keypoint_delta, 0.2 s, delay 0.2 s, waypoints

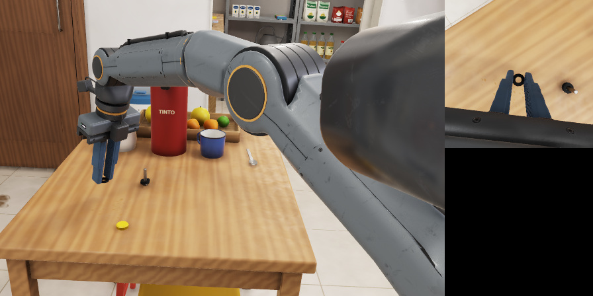R -253 436 867, -20 97 16, 64 0 77, 20. Camera 1250, 2 38 93, 100 -6 0

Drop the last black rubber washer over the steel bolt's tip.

R560490560504500504496500496
